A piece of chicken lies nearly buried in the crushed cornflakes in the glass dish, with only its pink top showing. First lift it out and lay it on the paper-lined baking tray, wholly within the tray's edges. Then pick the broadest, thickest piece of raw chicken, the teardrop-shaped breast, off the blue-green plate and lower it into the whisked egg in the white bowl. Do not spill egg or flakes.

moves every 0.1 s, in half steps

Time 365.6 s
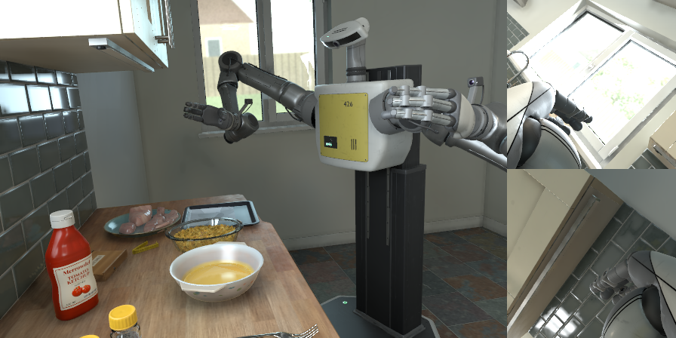C512 R461515552490489401405472513104t509490633i525612635m507613635r489613631e478475659 L561512415403493523521526594104t509510633i525388635m506387635r489387631e678569461

R501498503 L501498503
hold
Lr499511501
Lr499545493
Li501500500r500563468
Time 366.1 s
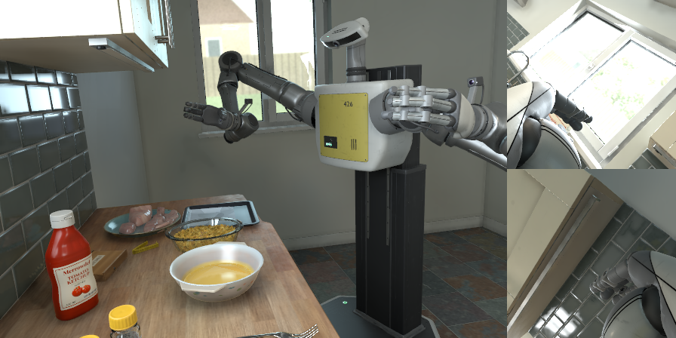C512 R461515552490489401405472513104t509490633i525612635m507613635r489613631e478475659 L561511415403493523521526594104t509510633i525388635m506387635r487419629e678568461

Lr501553444
Lr502523451
hold
Lr500500492
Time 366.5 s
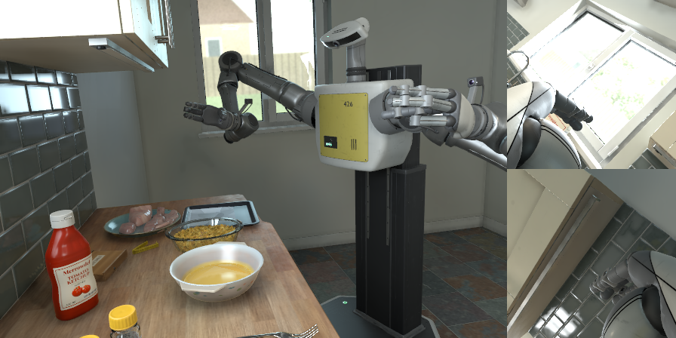C512 R461515552490489401405472513104t509490633i525612635m507613635r489613631e478475659 L561511415403493523521526594104t509510633i526388635m506387635r489456573e678568461

Lt500498501i500501500r500500497
L496502505499502497500t501494501i500504501m500504500
L483510508498504495500t501492501i500507501m500507500
L465522515498506490500t502490500i500506500m500510500
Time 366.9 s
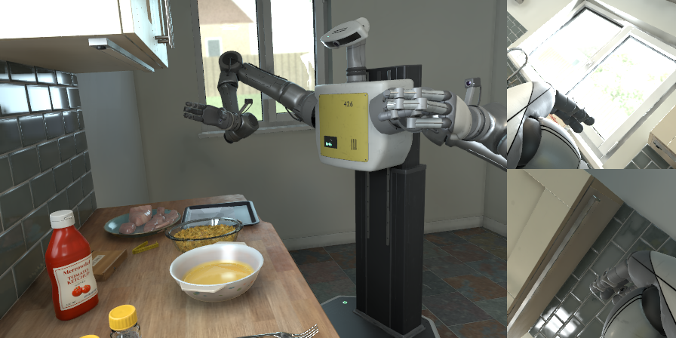C512 R461515552490489401405472513104t509490633i525612635m507613635r489613631e478475659 L558513416403496525523526594095t510504634i526394636m506393635r489457571e678568460

L444536523497510486500t501493500m500505500
L428546530496514479500i500503500m500505500
L421552531497516477500t500503499i500504500
L418554532496516474500t500502500i500501500m501500500
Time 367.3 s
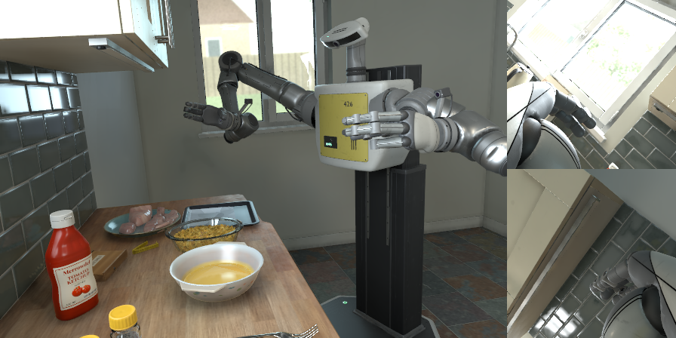C512 R461515552489489401405472513104t509490633i525612635m507613635r489613631e478475659 L543524422407510534536523590085t510500634i526399636m506399635r489457571e674563453

L418556534495516476500t500493500i500503500m500503500r500500499
L416554533495516476500t500499500i500501500m500501500r501500500
L416554533496516474500t500496500i500503500m500503500
L416554533494516473500t500503500i500500499m500499500r500500501
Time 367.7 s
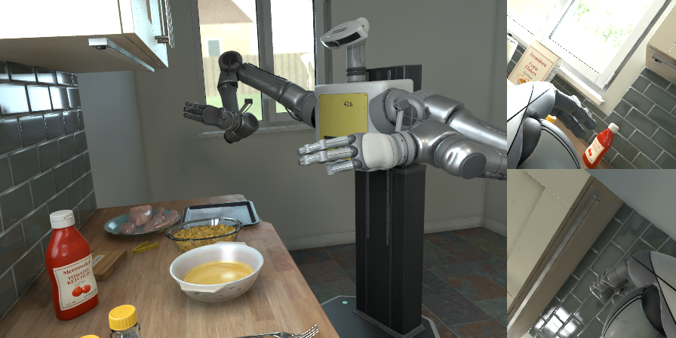C512 R461515552489489401405472513104t509490633i525612635m507613635r489613631e478475659 L526536429414526544550519585080t511496634i526401636m507401635r490457571e665554441

L416556531494516473500i500499500
L416556533496516474500i500499500
L416554533496516474500
L416554533495516476500
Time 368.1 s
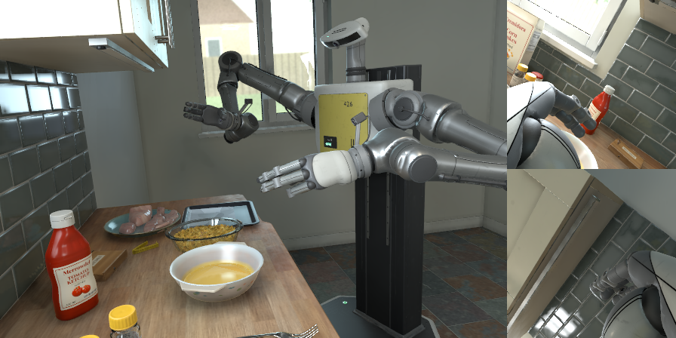C512 R461515552489489401405472513104t509490633i525612635m507613635r489613631e478475659 L509549435426541553562511578083t511498634i526400635m507399635r489457572e648551431

L416554533493516475500
L416554533495514476500
L421550531495514476500
L436540526495512481500
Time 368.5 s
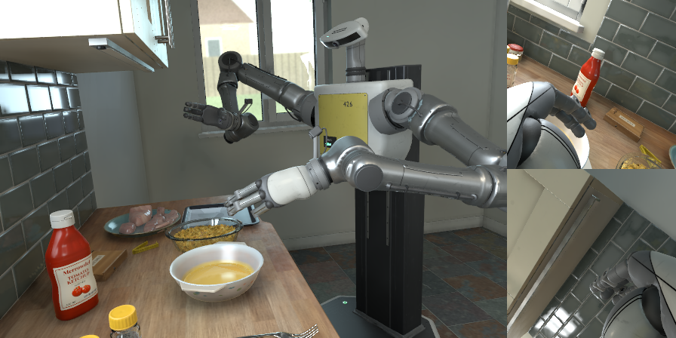C512 R461515552489489401405472513104t509490633i525612635m507613635r489613631e479475659 L492561442440554559571503570083t511498634i526400635m507399635r489457572e628554426

L457526518497508488500
R504498502 L477514512499504493500
L491504505
hold
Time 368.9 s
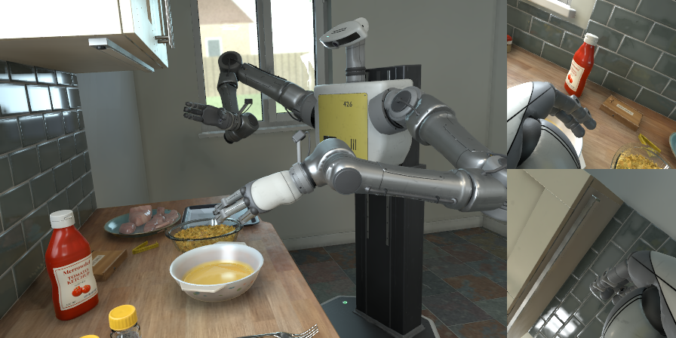C512 R461515552489489401405472513104t509490633i525612635m507613635r489613631e479475659 L488564444444557560573500568083t511498634i526400635m507399635r489457572e619555425

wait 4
L504496502
hold
hold
hold
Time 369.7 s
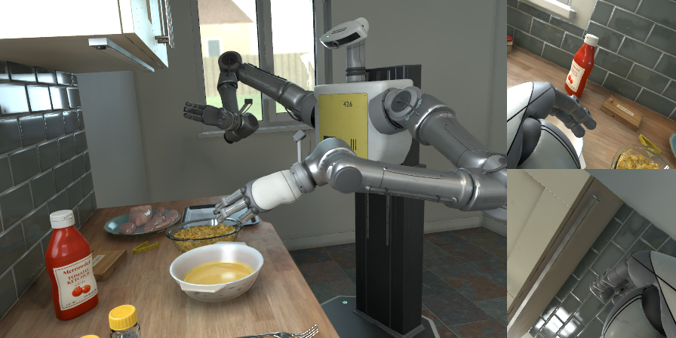C512 R461515552490489401405472513104t509490633i525612635m507613635r489613631e478475659 L488563443444557560573500568083t511498634i526400635m507399635r489457572e620555425

L493502512496502498500
L479506523491504496500
L461512540486508492500
L446518553481512489500
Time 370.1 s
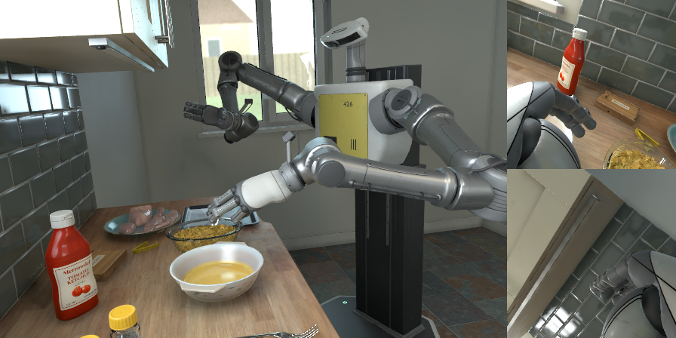C512 R461515552489489401405472513104t509490633i525612635m507613635r489613631e478475659 L483566449449563558576501565083t511498634i526400635m507399635r489457572e614555425

L436524566477514488500
L432526571475514487500
L434528567475514487500
L440532563475514487500
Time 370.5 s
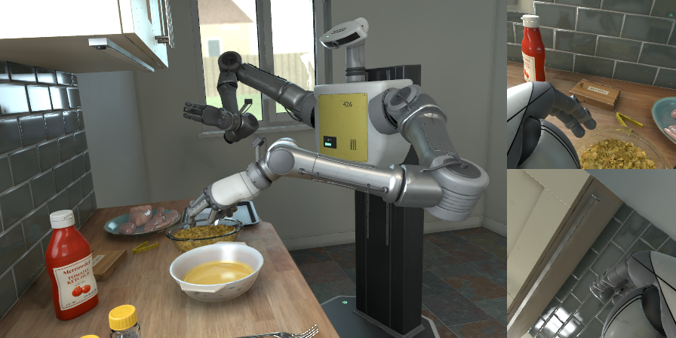C512 R461515552489489401405472513104t509490633i525612635m507613635r489613631e478475659 L469573462461577551583504556083t511498634i526400635m507399635r489457572e594554426

L451538553479512489500
L463540540484510491500
L476532524489506495500
L487522514493504497500
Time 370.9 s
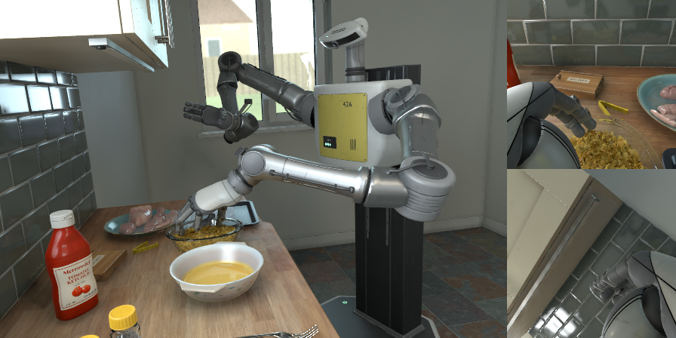C512 R461515553489489401405472513104t509490633i525612635m507613635r489613631e479475659 L462581469469584545586505550083t511498634i526400635m507399635r489457572e581554429

L497510507
L501502503498500499500
hold
hold
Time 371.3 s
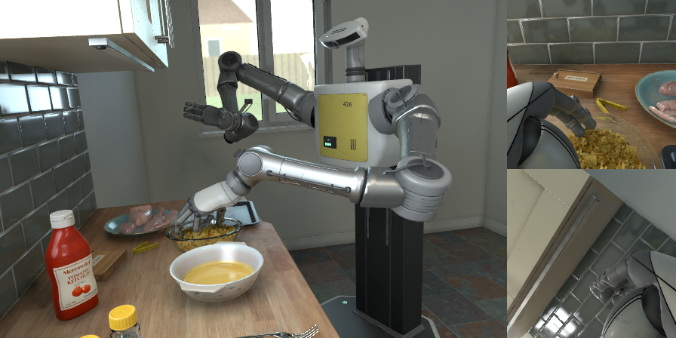C512 R461515553489489401405472513104t509490633i525612635m507613635r489613631e479475659 L461582470470585544587505550083t511498634i526400635m507399635r489457572e580554430

hold
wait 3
L502498501
hold
hold
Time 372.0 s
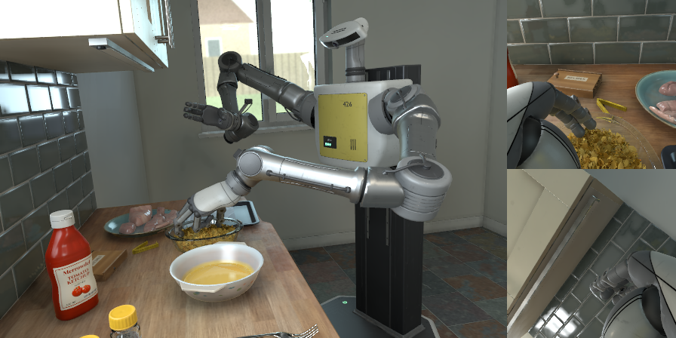C512 R461515553490489401405472513104t509490633i525612635m507613635r489613631e479475659 L461582470470585544587505550083t511498634i526400635m507399635r489457572e580554430

hold
hold
hold
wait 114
L506492496e504506502
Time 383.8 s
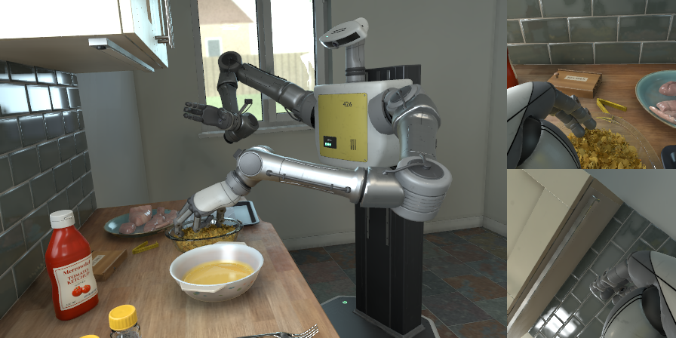C512 R461515553490489401405472513104t509490633i525612635m507613635r489613631e479475659 L461582470470585544587505550083t511498634i526400635m507399635r489457572e580554430

L511486490
L520476478
L529470469
L534470462
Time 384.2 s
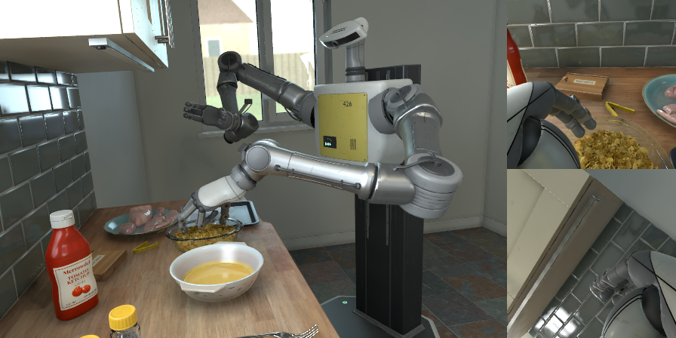C512 R461515553490489401405472513104t509490633i525612635m507613635r489613631e478475659 L466577465470585544586505550083t511498634i526400635m507399635r489457572e583552428

L537476461
L530482467
L520488478
L511494490
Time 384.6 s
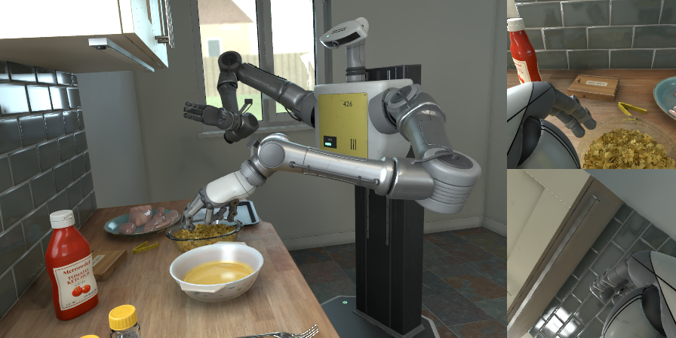C512 R461515552490489401405472513104t509490633i525612635m507613635r489613631e478475659 L471574459470585544586505550083t511498634i526400635m507399635r489457572e590549425

hold
hold
hold
L493502510498504499500t500502500
L484508521496508498500t500495500i500503500m500503500r500500499
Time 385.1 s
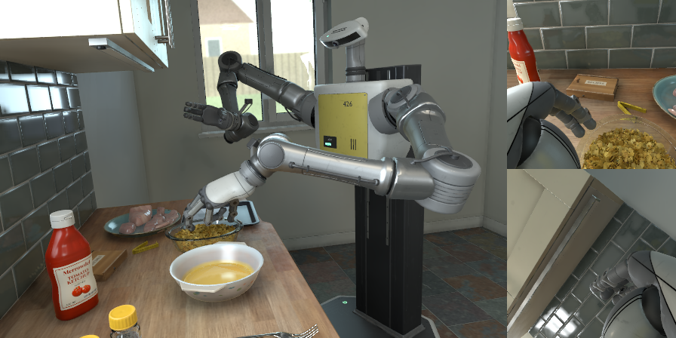C512 R461515552490489401405472513104t509490633i525612635m507613635r489613631e478475659 L470574460471585544587505548084t510499634i526400635m507399635r489457572e590549425

L472516534493512497500t500501500i500501500m500501500
L465524544491514496500t500498500i500502500m500502500
L469532541491512496500t500501499i500499500m500499500
L477536532493510497500r500500501
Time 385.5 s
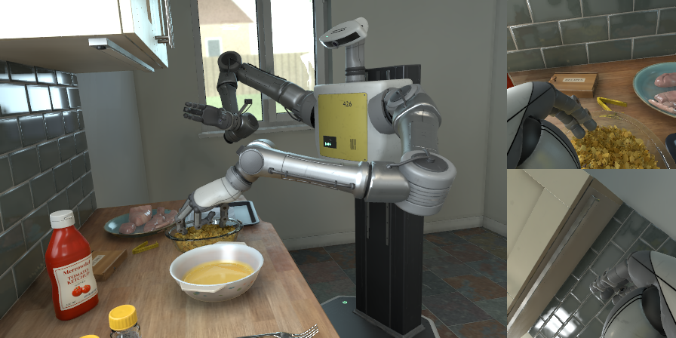C512 R461515553489489401405472513104t509490633i525612635m507613635r489613631e478475659 L464581467478588541591505540080t511497634i526401635m507401635r489457571e581551428

L489534519496506498500
L496532509
L501530503
L502526501t500500501
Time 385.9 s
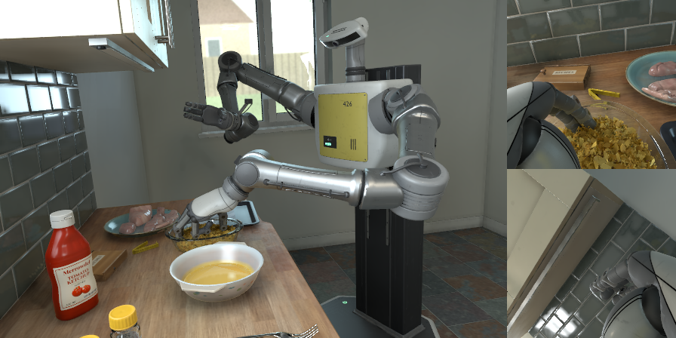C512 R461515553490489401405472513104t509490633i525612635m507613635r489613631e478475659 L462587469479589541592505538081t511498633i526400635m507401635r489457572e579554430

L502522501
L503518499
hold
Lt500499500
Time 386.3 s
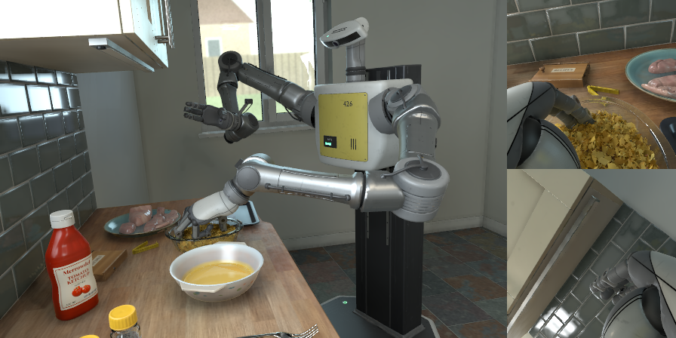C512 R461515553490489401405472513104t509490633i525612635m507613635r489613631e478475659 L462588470478589540592505538081t511498634i526400635m508402635r489457572e579555430

Lm499497500
Lr500500499
Lt500501500i500501500m498499500
L503510499t500498500i500505500m499504500
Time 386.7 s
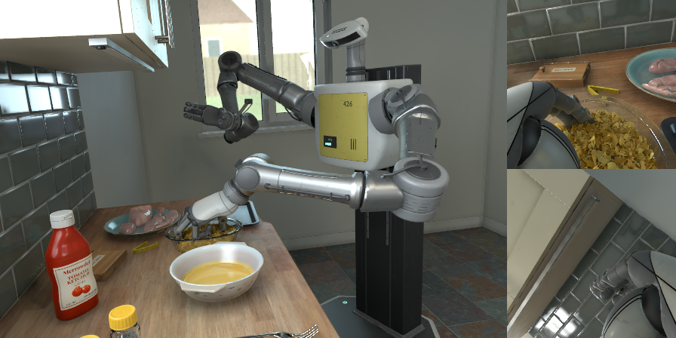C512 R461515553490489401405472513104t509490633i525612635m507613635r489613631e478475659 L462588469478589540592505538080t511497634i526401635m507402635r489457571e579555430

Lt501495500i500508500m499508500
Lt501491500i500510500m500511500r500500501
Lt502489500i500511500m500512500
Lt502488500i500512500m500512500
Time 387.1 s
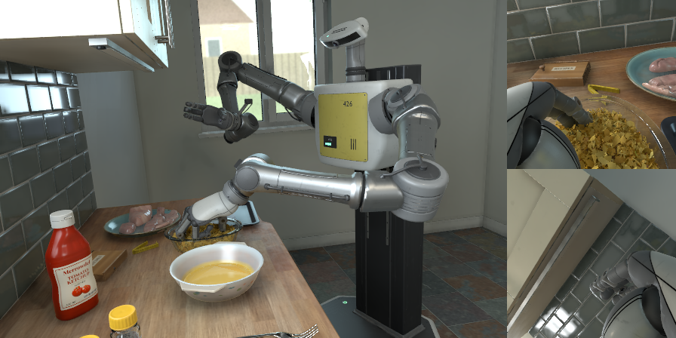C512 R461515553490489401405472513104t509490633i525612635m507613635r489613631e478475659 L462589469479589541592504538065t511493634i526412635m507412635r489457572e579555431

Lt502488500i500512500m500511500
Lt502488500i499505500m500505500
Lt500499500i499505500m500505500
Lt500495500i499502499m500502499r500500499
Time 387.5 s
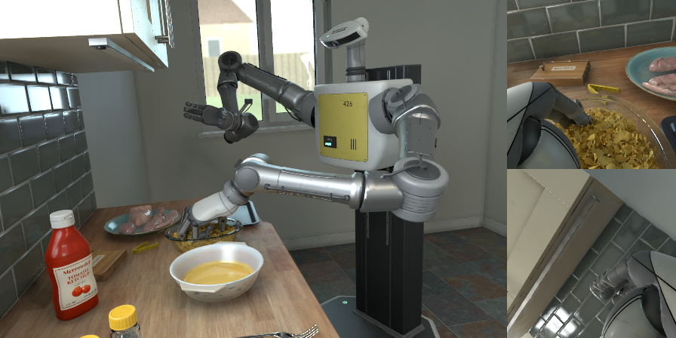C512 R461515553490489401405472513104t509490633i525612635m507613635r489613631e478475659 L462589469479589541592504538054t512489634i526419635m507419635r489456572e579555431

Lt500492500i500505499m499505499r500500497
Lt501487499i499507499m499507498
Lt501487500r500500497
L503508499t501488499i499508499m500506499r500500497
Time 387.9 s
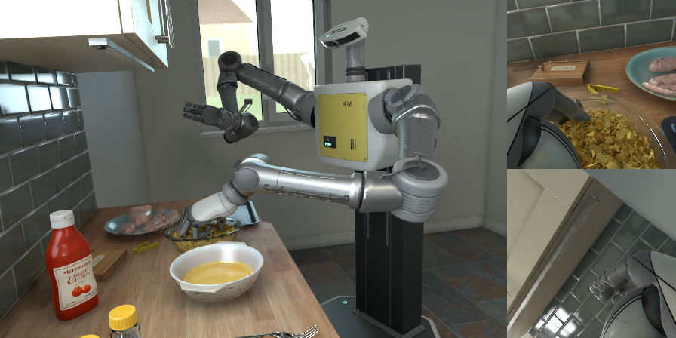C512 R461515553490489401405472513104t509490633i525612635m507613635r489613631e478475659 L462589469479589541592504538045t513482634i526418635m506425634r489456568e578555431

L504508500t500490499i499511499m500504500r500500497
Lt500491499i499508499m500504500r500500497
Lt500491499i500507499m500505500r500499497
Lt500491499i500506499r500499497
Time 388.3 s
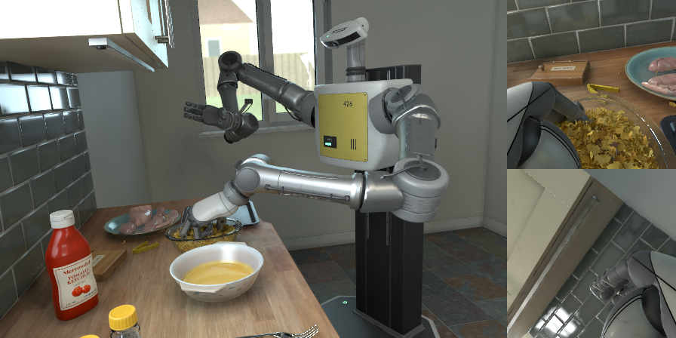C512 R461515553490489401405472513104t509490633i525612635m507613635r489613631e478475659 L463589470479589541592505538035t514479633i526427635m507429634r489456564e579555431

Lt500491499m500504500r500499497
Lt500491499i499506500m500504500r500499497
Lt500495500i499505500m500502501
Lt500498500i499504500m500501501r500499499
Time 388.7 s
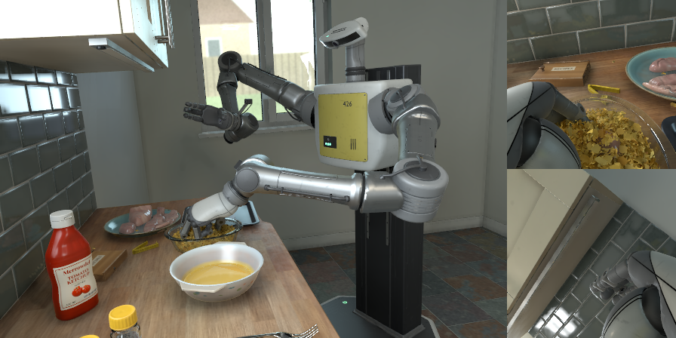C512 R461515553490489401405472513104t509490633i525612635m507613635r489613631e478475659 L462589469478589540592505538030t514476633i526428635m507431634r489454561e579555431

Lt500498500m500501501r500500501
L504504500t500499500r500501503
L504498502t500499500r500501504
L504490502504500500500t500499500m500500501r500501504
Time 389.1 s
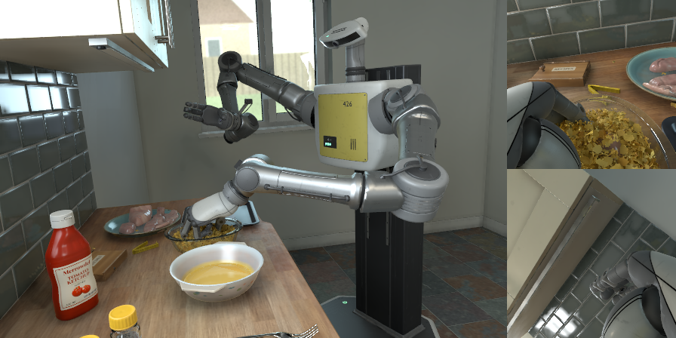C512 R461515553490489401405472513104t509490633i525612635m507613635r489613631e478475659 L462589469479589540592505538032t514478634i525428635m507432635r489455564e579555430

L504478502509500504500t500499500i500503500r500501503
L504470502518500508500t500499500r500501503e512518503
L502468505528500510500r500501503
L500472504534500513500r500500503
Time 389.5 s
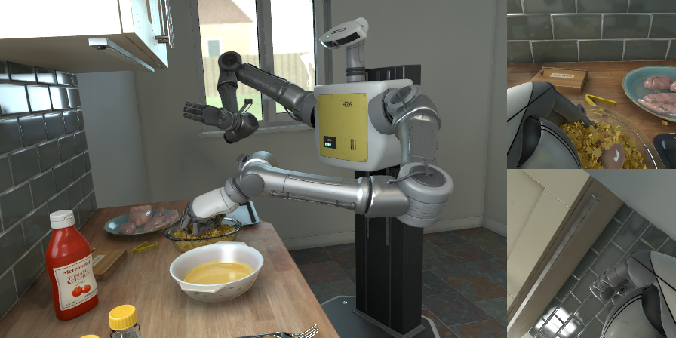C512 R461515553490489401405472513104t509490633i525612635m507613635r489613631e479475659 L462583470474581553592504539034t514480634i526428636m507431635r489457568e581557431

L501476503535500515500
L501478503537500516500
L501480503537500514500
L501482503532500512500
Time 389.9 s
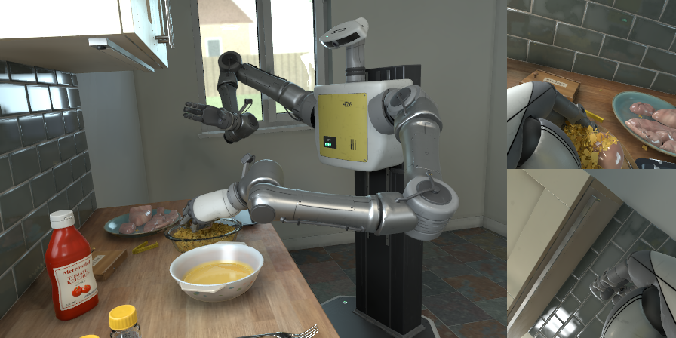C512 R461515553490489401405472513104t509490633i525612635m507613635r489613631e479475659 L461578472467562571592503540034t514480634i526429636m507431635r489456569e585566434

L501486503526500511500
L501490503518498508500
hold
L502496501502500501500
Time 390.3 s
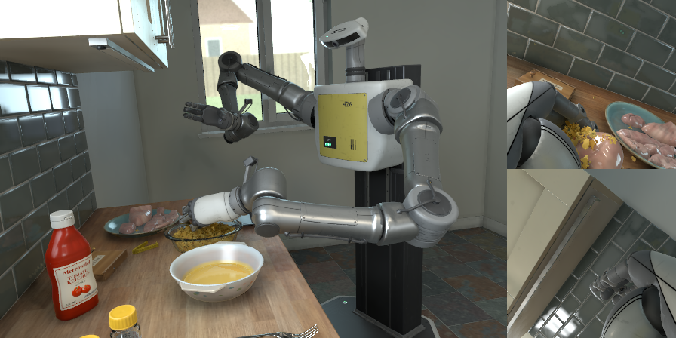C512 R461515552490489401405472513104t509490633i525612635m507613635r489613631e479475659 L461576472464553577591503541034t514480634i526429636m507431635r489456569e586571437

hold
hold
hold
hold
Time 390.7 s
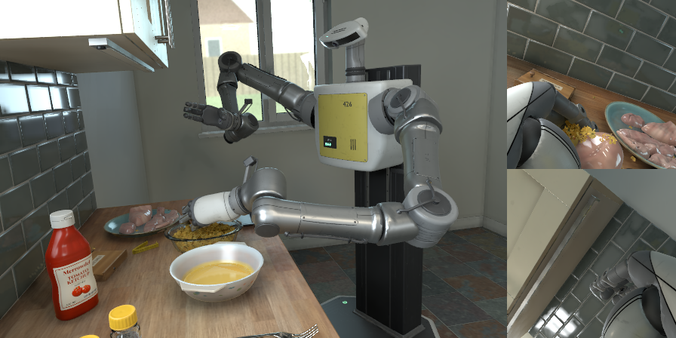C512 R461515553490489401405472513104t509490633i525612635m507613635r489613631e479475659 L461576472465553577592503540034t514480634i526429636m507431635r489456569e586571437

hold
hold
hold
hold
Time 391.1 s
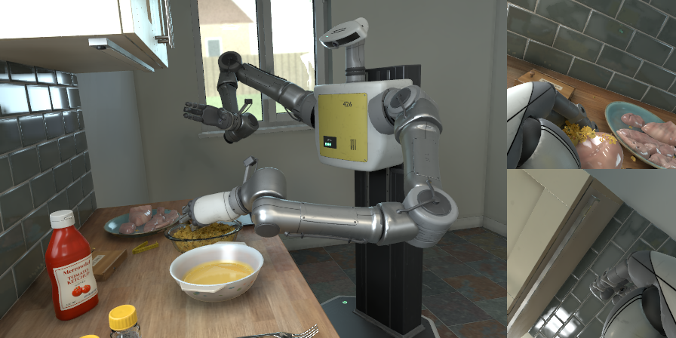C512 R461515553490489401405472513104t509490633i525612635m507613635r489613631e479475659 L461576472465553577592503540034t514480634i526429636m507431635r489456569e586571437

hold
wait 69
L504496502503496503500
L503496503508492508500
L505496504514486513500
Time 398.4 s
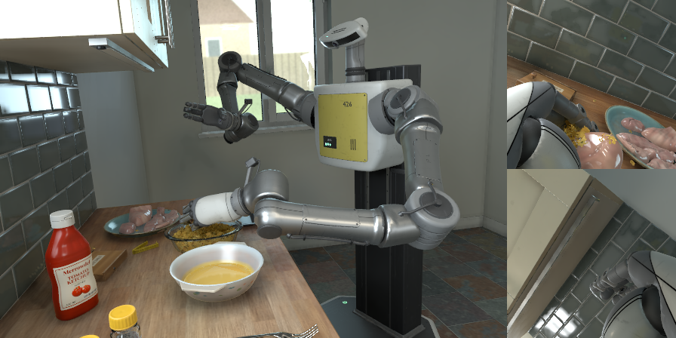C512 R461515553490489401405472513104t509490633i525612635m507613635r489613631e478475659 L461576472460549577590504544034t514480634i526429636m507431635r489456569e587573437

L507496505517482516500
L505494504519478517500
L504494506519478517500
L504496506517484516500
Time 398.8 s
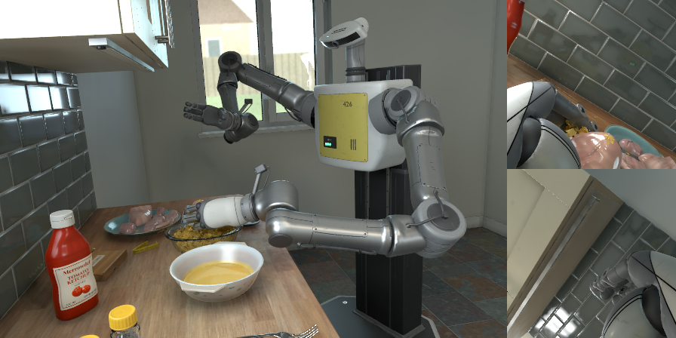C512 R461515553490489401405472513104t509490633i525612635m507613635r489613631e479475659 L461575473444534576582508557034t514480634i526429636m507431635r489456569e593580441

L505498504512488512500
hold
hold
Lt501496500i500494500m500493500r500500502
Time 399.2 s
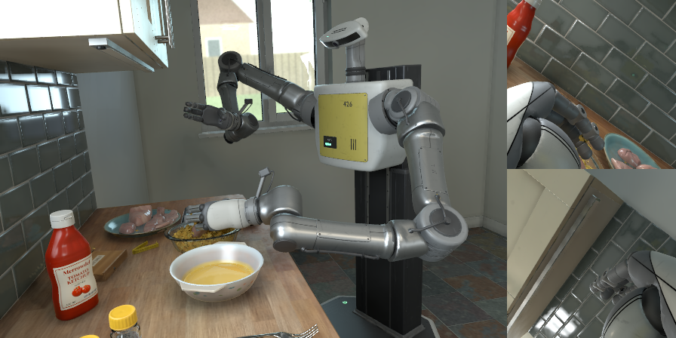C512 R461515552490489401405472513104t509490633i525612635m507613635r489613631e478475659 L461574473440528575579509561030t514477634i526431635m507431635r489456569e595584443

Lt500499500i500491500m500491500r500501503
hold
hold
hold
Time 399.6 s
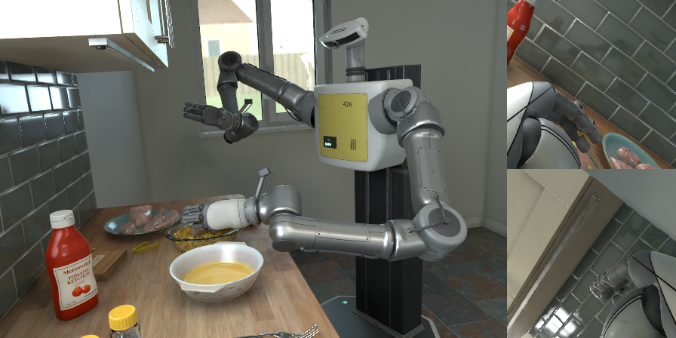C512 R461515553490489401405472513104t509490633i525612635m507613635r489613631e478475659 L461574474440528575579509560038t514476634i526422635m507422635r489457572e595584444

hold
Lr500500499
hold
hold
